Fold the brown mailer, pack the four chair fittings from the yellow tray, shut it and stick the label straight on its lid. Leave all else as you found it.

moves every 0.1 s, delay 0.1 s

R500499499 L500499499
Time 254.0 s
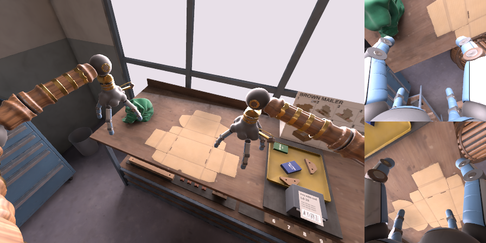C544 R571657371500600500400500508195t500390679i609500679m500609679r391500679e647598301 L417640408500600500600500492195t500610679i610500679m500390679r390500679e360582321 E504543

Lt500491504i495500502m500505502r505500502
Lt500455512i483498507m500517507r517499507
Lt500417508i445496512m499555512r555497512
Lt500392487i433495509m499567509r567497509
Lt500409472i437497502m499563502r563498502
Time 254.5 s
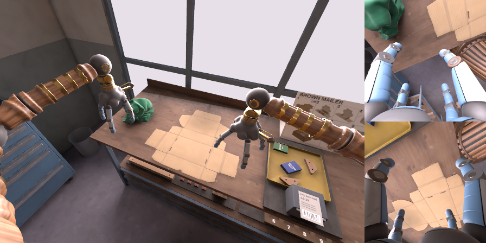C544 R571657371500600500400500508195t500390679i609500679m500609679r391500679e647598301 L417640408500600500600500492075t500528688i566496691m499434691r434498691e360582321 E504543

Li465498498m500535498r535499498
Lt500480487i493499500m500507500r507499500
Lt500494495i501500500m500499500r499500500
Lt500505504i496502490m500506491r505501491
Lt500511508i492504469m501508468r508503468
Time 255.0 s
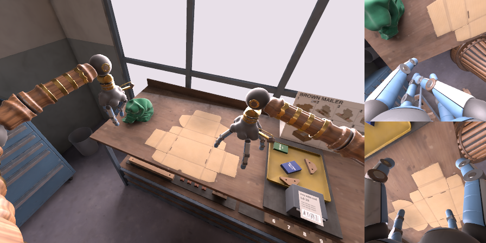C544 R571657371500600500400500508195t500390679i609500679m500609679r391500679e647598301 L417640408500600500600500492000t500476664i533495688m499467688r467497688e360582321 E504543

Lt500517511i500505449m501502450r503503450
Lt500515509i507503455m501496453r493502454
Lt500520513i510501474m501503467r489501474
Lt500513507i505500491m500496486
Lt500508504i503500497r496500497
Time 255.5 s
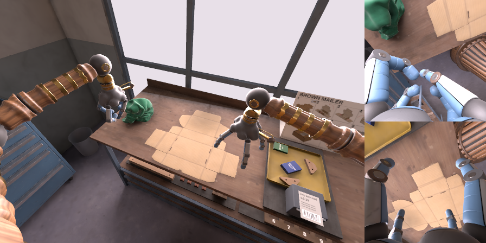C544 R571657371500600500400500508195t500390679i609500679m500609679r391500679e647598301 L417640408500600500600500492008t500495675i533500634m500467636r467500634e360582321 E504543

Lm500498496
Rt500509504i495500502m500495502r505500502 Lt500501501m500500498
Rt500544512i477502509m500477509r523501509
Rt500583508i450504512m499450512r550502512
Rt500608487i440505509m499440510r560503509
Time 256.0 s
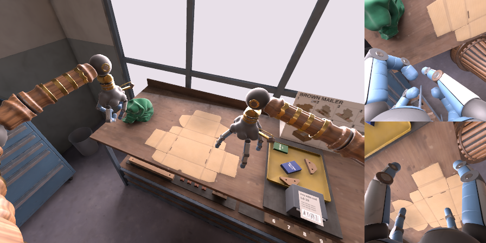C544 R571657371500600500400500508136t500434691i589502687m500589687r411501687e647598301 L417640408500600500600500492015t500500678i534500632m500466632r466500632e360582321 E504543

Rt500592472i444503502m499444503r556503503
Rt500553475i467502499m500467499r533502499
Rt500520487i493501500m500488499r509501500
Rt500506495i499500499m500498498r501500499
Rt500495503i493498490m500491490r506498490
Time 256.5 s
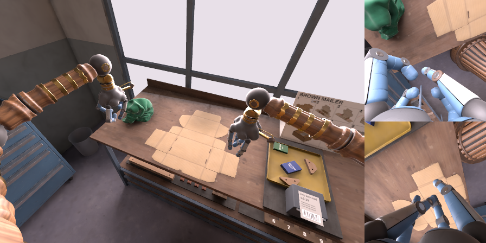C544 R571657371500600500400500508000t500525663i540505690m499538691r461504691e647598301 L417640408500600500600500492014t500500678i534500632m500466632r466500632e360582321 E504543

Rt500488508i487496469m501491468r510497469
Rt500484511i496495450m501495449r503497448
Rt500480512i505497457m501505453r495498454
Ri510498473m501499469r491499473
Rt500491505i505500490m500504489r494500495
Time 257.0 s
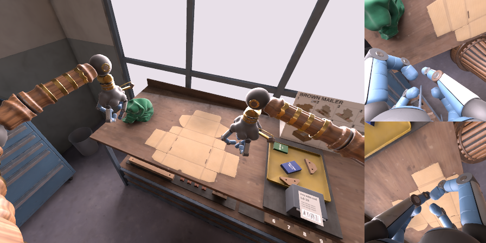C544 R571656371500600500400500508009t500503677i531500636m500531636r469500635e647598301 L417640408500600500600500492014t500500678i534500632m500466632r466500632e360582321 E504543

Rt500497502i504500496m500503496r497500497
Ri502500498
R501500500501501501500 L503500497502505500500
R502500501501503503500 L508502496504512501500
R503500501501503504500 L510504495506517501500
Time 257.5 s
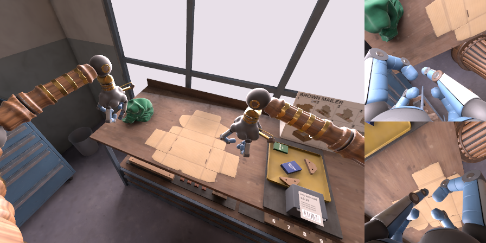C544 R571657371498600501401498510014t500500679i534500632m500534632r466500632e648599299 L419641407500600503599501484014t500500678i534500632m500466632r466500632e360583320 E504543

R503500502502503504500 L511504494506518501500
R502501502502504504500 L510505494506518501500e497503496
R502501502502504505500 L510505495506518501500e497502496
R502500502502504505500 L510504495506518501500e497503496
R503500502502504504500 L510504494506518501500
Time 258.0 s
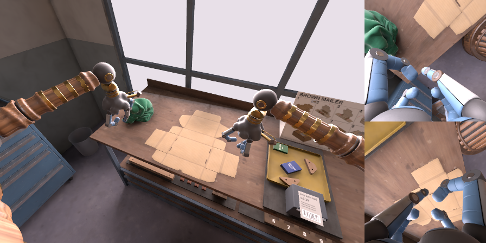C544 R572657373490599504402489516014t500500679i534500632m500534632r466500632e649604295 L425644405500599514587507451014t500500678i534500632m500466632r466500632e356585316 E504543

R503500502501503504500 L510504494505518501500
R502500502501503504500 L510504495505517501500
R502501503502504504500 L510504496506517501500
R502501503502504504500 L510504495506518500500e495505492
R503500502502503504500 L509504494506518500500e495504492
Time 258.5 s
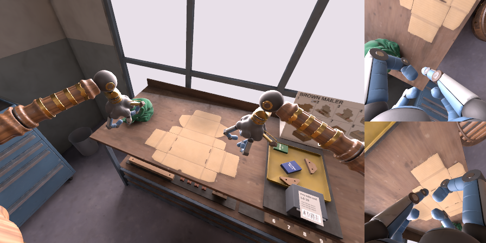C544 R573658375483598508404482523014t500500679i534500632m500534632r466500632e650608291 L430647403505597524565515426014t500500678i534500632m500466632r466500632e354587312 E504543

R502500501502503505500 L510505494506518501500e496505493
R502501502502504505500 L510505495506518501500e497506494
R503501502502504504500 L510504496506518501500e497506494
R502500502501504504500 L509504495506518501500e497506494
R502500502501504504500 L509504495506517500500e497507493
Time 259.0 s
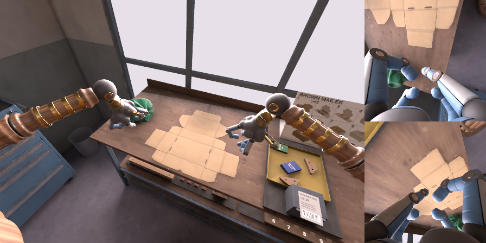C544 R574658377475596512408473529014t500500679i534500632m500534632r466500632e651612286 L436649402512594532535526410014t500500678i534500632m500466632r466500632e351590308 E504543

R502500502502503504500 L509504495505517500500e497507493
R502500502502503504500 L509505495505518501500e498505495
R502501502502504504500 L509505495506518501500e497504494
R502501502502504504500 L510504495506518501500
R502500502502504505500 L510504495506518501500
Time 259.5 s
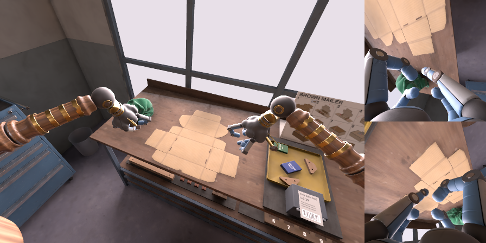C544 R574659379469594517413465534014t500500679i534500632m500534632r466500632e651617281 L441652400522591536502536407014t500500678i534500632m500466632r466500632e349592304 E504543

R503500502502504505500 L510505496506518500500
R502501502501503504500 L509505496506518500500
R502501502501503504500 L508504495506518501500
R502500502502504504500 L509504495506517501500e499500498
R502500502502504504500 L510504496506517501500
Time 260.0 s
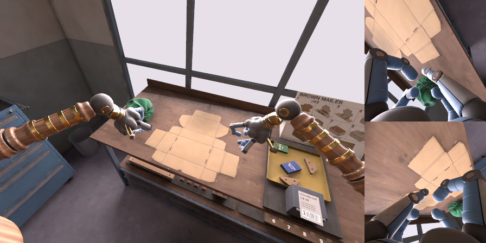C544 R575659381463591521418458538014t500500679i534500632m500534632r466500632e651621278 L446655398533587536473545415014t500500678i534500632m500466632r466500632e348595301 E504543

R502500502502503504500 L510504496505518501500
R502501502502504504500 L509505496505518501500
R502501502502504504500 L509505496506518500500
R502501502502503504500 L509504496506518500500
R502500502502503504500 L509504495506518501500
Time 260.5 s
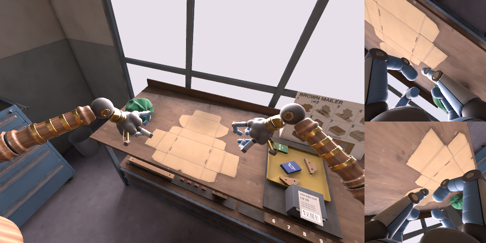C544 R576660383457586527425449543014t500500679i534500632m500534632r466500632e649627272 L453658396544584532443554437014t500500678i534500632m500466632r466500632e348597300 E504543

R502501502501504505500 L510504496506518501500e503501505
R503501502501504505500 L510504496505518501500e504500507
R503500502502504504500 L510504496505517501500e504502506
R501500501502503503500 L507503497504513500500
L502501498502506500500
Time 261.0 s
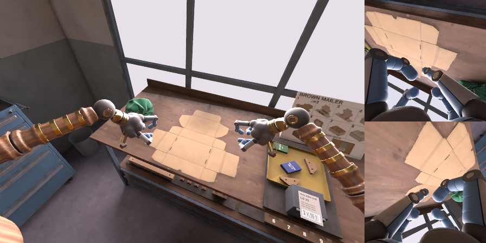C544 R577660385453582532432443546014t500500679i534500632m500534632r466500632e648631269 L458660394551582525427557462014t500500678i534500632m500466632r466500632e348597301 E504543

hold
hold
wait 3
L500499498
R500498498
hold
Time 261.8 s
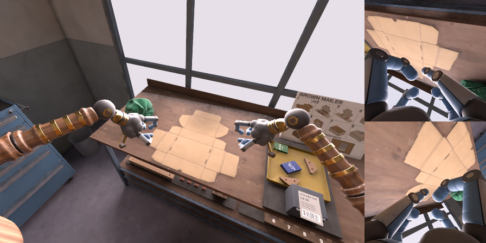C544 R577660385453582533432442546014t500500679i534500632m500534632r466500632e648632268 L458660394552582525426557465014t500500678i534500632m500466632r466500632e349597301 E504543

hold
hold
B501503497
B503512490
B507525481
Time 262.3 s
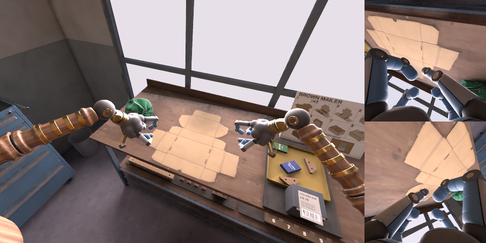C544 R577660385452582533433442546014t500500679i534500632m500534632r466500632e646632269 L457660394552582525426557465014t500500678i534500632m500466632r466500632e347598302 E504543

R497499500 B510537472
B513546465
B515553459
B517557455
B518559453
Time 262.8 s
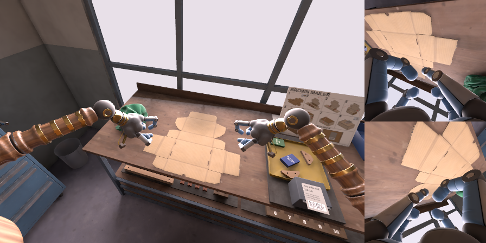C544 R577660385453582533432442546014t500500679i534500632m500534632r466500632e648632269 L458661394552582525426558465014t500500678i534500632m500466632r466500632e349598302 E504543

B518559453
B517556455
B515550460
B512542467
B509532474
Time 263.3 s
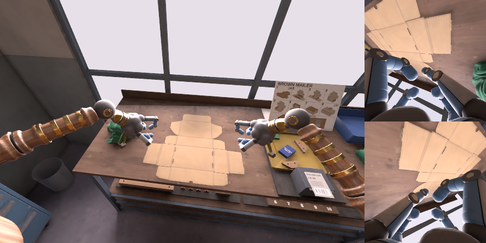C544 R578660384453582533432443546014t500500679i534500632m500534632r466500632e649632268 L458661394552582524426558465014t500500678i534500632m500466632r466500632e350597301 E504543

B506521483
B502509492
hold
hold
hold
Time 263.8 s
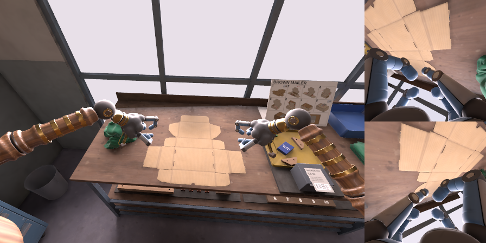C544 R577660384453582533433442546014t500500679i534500632m500534632r466500632e647632268 L458660394552582525426557465014t500500678i534500632m500466632r466500632e348597302 E504543

hold
hold
hold
hold
hold
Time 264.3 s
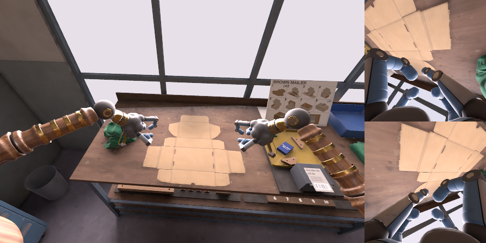C544 R577660384453582533432442546014t500500679i534500632m500534632r466500632e648632268 L458661394552582525426557465014t500500678i534500632m500466632r466500632e349598301 E504543

hold
R500496499e499497503 L500496499e502498502
R500490499e499491503 L500490499e502492502
R500484499e499484502 L500484499e502485502
R500478499e500479503 L500478499e502480502
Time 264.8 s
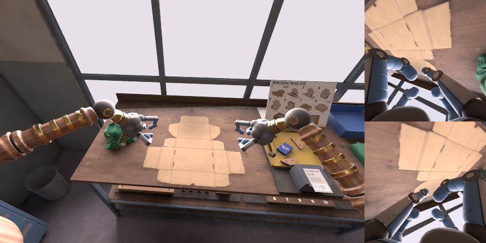C544 R577660384453582533432442546014t500500679i534500632m500534632r466500632e648632268 L458660394552582525426558465014t500500678i534500632m500466632r466500632e349598301 E504543

R500474499e501477504 L500474499e501477503
R500476499e500478504 L500476499e501479503
R500478499e500479503 L500478499e502481502
R499479499e499480503 L500479499e502481502
R499479499e499480502 L500479499e502480502
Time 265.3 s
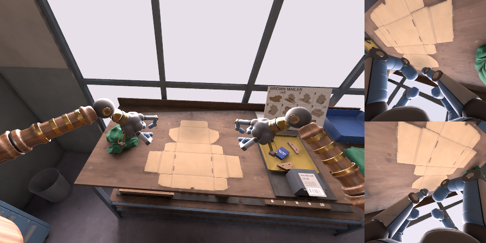C544 R577658385453582533432442546014t500500679i534500632m500534632r466500632e648631269 L458659394552582525426557465014t500500678i534500632m500466632r466500632e348597301 E504543

R500479498e499479502 L500479499e502480502
R500478498e500478502 L500478499e502480502
R500480499e499479502 L500479499e502481502
R500479499e499479503 L500479499e502480502
R500478499e499479503 L500478499e501480502
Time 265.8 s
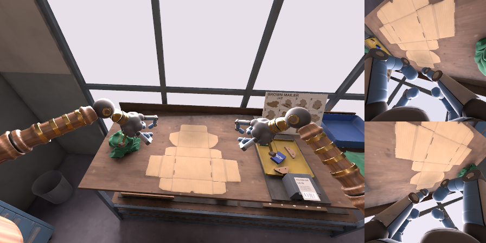C544 R577659384453582533432442546014t500500679i534500632m500534632r466500632e648631268 L458659394552582525426557465014t500500678i534500632m500466632r466500632e349597301 E504543

R500479499e499479503 L500479499e502480502
R500483499e498481501 L500483499e502482502
R500489499e498486501 L500489499e502487502
L500496498
hold
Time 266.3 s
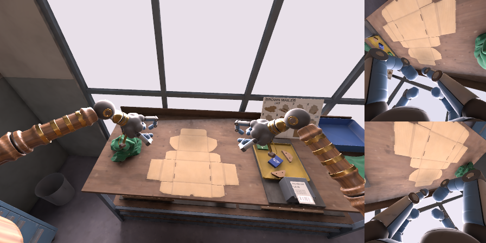C544 R577661385453582533432443546014t500500679i534500632m500534632r466500632e647632268 L458661394552582525426557465014t500500678i534500632m500466632r466500632e349598301 E504543

L500499499
hold
hold
E498504
E492521
E483545
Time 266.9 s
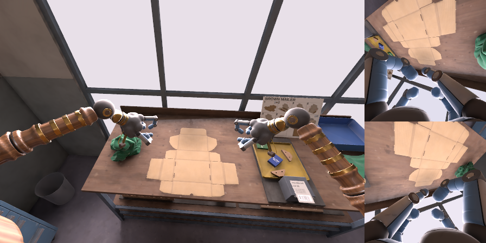C545 R576660386452582532432442545014t500500679i534500632m500534632r466500632e647631270 L456660394552582525427557464014t500500678i534500632m500466632r466500632e348597300 E504545

E477560
E479555
hold
hold
hold
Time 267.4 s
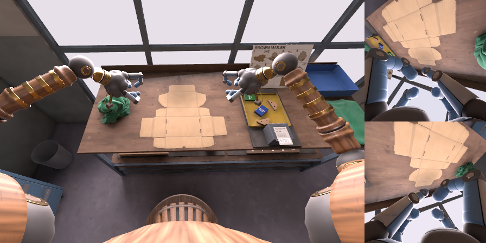C559 R561655395450582528428442539014t500500679i534500632m500534632r466500632e643627286 L442656392549582530430557458014t500500678i534500632m500466632r466500632e342593289 E498558

hold
hold
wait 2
R498514512501500501500 L502514513501500499500
R495529526501500502500 L504528527501500498500
R493535533501500503500 L505534532501500498500
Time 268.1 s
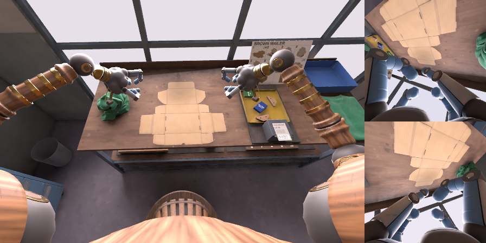C559 R560661402448581528429441538014t500500679i534500632m500534632r466500632e639629290 L442662399551581530431559458014t500500678i534500632m500466632r466500632e346597293 E498559

R493534533502500502500 L504534533502500498500e520521520
R493533531502500502500 L505533531503499498500e521520520
R494532529502501502500 L505531530503499497500e523522519
R494532529502501502500 L504531529e525522519
R493533530503500502500 L504533530502499498500e527522520
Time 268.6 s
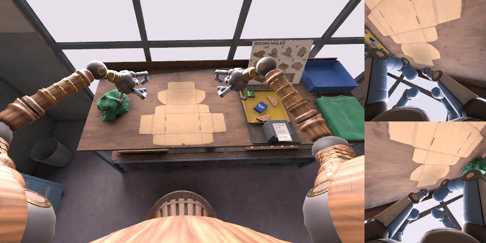C559 R556680419444578529432437537014t500500679i534500632m500534632r466500632e629632299 L445680416554578532434563460014t500500678i534500632m500466632r466500632e357609302 E498559

R493534532503501503500 L505534532503499498500e529521521
R494534532502501503500 L504533532503499498500e532521521
R494534531502501502500 L504532531503499498500e535520522
R494533530503501501500 L505533531503499498500e538518523
R493534530503501502500 L505533530502499498500
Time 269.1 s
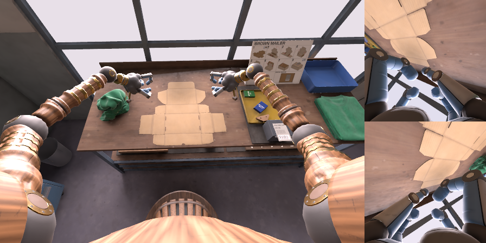C559 R553699437440574531435433535014t500500679i534500632m500534632r466500632e616633313 L447699434558574534437567462014t500500678i534500632m500466632r466500632e375620313 E498559

R494535528 L504535527502498498500
R496539519502501501500 L503540519
R498539510 L501540510502499500500
R499525502 L500524503
R499507499 L500507499
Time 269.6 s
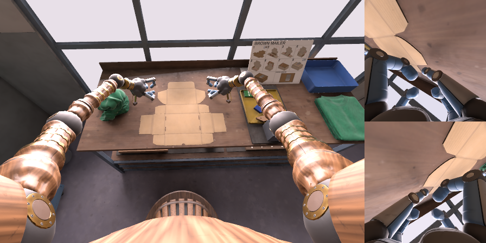C559 R551719446438572532437430534014t500500679i534500632m500534632r466500632e598632323 L449718443560572536439570462014t500500678i534500632m500466632r466500632e394627320 E498559

L500498498
hold
hold
hold
R500505499 L500505499
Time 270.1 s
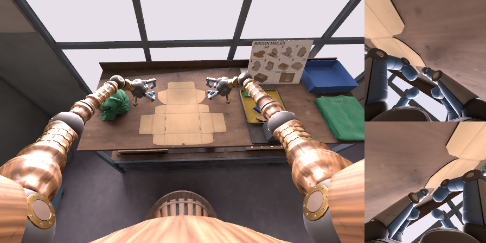C559 R551719446439572533437430534014t500500679i534500632m500534632r466500632e598632324 L449718443559572537439570462014t500500678i534500632m500466632r466500632e394628321 E498559

R500510499 L501510499
R500511498 L501512499
R500510498 L500511499
R499506498 L501506498
Lt500501501
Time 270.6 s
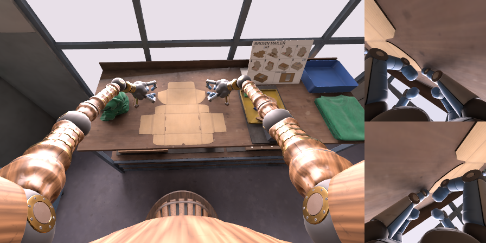C559 R551724446438572533437430534011t500503677i534500632m500534632r466500632e594632326 L449724444559572536439570463012t500498677i534500632m500466632r466500632e399629322 E498559

Rt500496502 Lt500503502
Rt500495503 L500500498t500504502
Rt500494503
Rt500493503 L501499498t500506503
R496498497 L504498498
R493497497t500492504 L507497498t500506504e505496506
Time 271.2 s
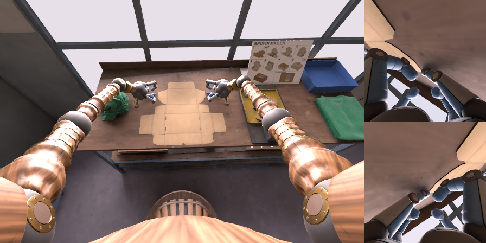C559 R551724447439572533437430534012t500503677i534500632m500534632r466500632e593632327 L449724444559572537439570462012t500498677i534500632m500466632r466500632e400629323 E498559

R490498497t500495503 L510498498t500506504e506496506
R488499497 L511499499t500506503
R488500497t500496503 L512500498t500503501
R490500497t500495503 L511499498
R490501497e494496506 L512500498t500505502
